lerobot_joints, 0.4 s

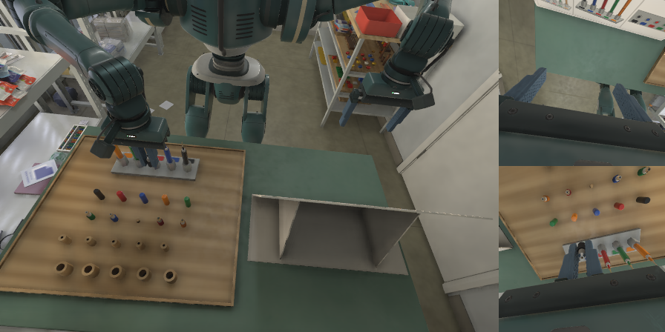R joints 99 26 -98 81 -82 87 -126, 527 -116 975, 0 -1 -100, 1 -100 1, 13. L joints -18 117 18 107 115 -81 24, 393 396 1043, 0 0 -100, 0 -100 0, 110. Torso joints 379. Base. Camera 842 98 1420, -60 3 -80, -7 99 9
{"right_j1.pos": 99.0, "right_j2.pos": 25.6, "right_j3.pos": -98.5, "right_j4.pos": 80.6, "right_j5.pos": -81.6, "right_j6.pos": 87.4, "right_j7.pos": -126.5, "right_grip.pos": 12, "left_j1.pos": -18.0, "left_j2.pos": 117.5, "left_j3.pos": 18.5, "left_j4.pos": 107.3, "left_j5.pos": 114.6, "left_j6.pos": -81.1, "left_j7.pos": 24.1, "left_grip.pos": 100, "t1.pos": 379.2, "forward.pos": 0.0, "left.pos": 0.0, "turn_left.pos": 0.0}

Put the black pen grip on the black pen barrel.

{"right_j1.pos": 99.6, "right_j2.pos": 26.2, "right_j3.pos": -97.6, "right_j4.pos": 97.6, "right_j5.pos": -81.7, "right_j6.pos": 86.1, "right_j7.pos": -110.2, "right_grip.pos": 0, "left_j1.pos": -18.0, "left_j2.pos": 117.4, "left_j3.pos": 18.4, "left_j4.pos": 107.3, "left_j5.pos": 114.6, "left_j6.pos": -81.0, "left_j7.pos": 24.1, "left_grip.pos": 100, "t1.pos": 379.2, "forward.pos": 0.0, "left.pos": -0.1, "turn_left.pos": 0.0}
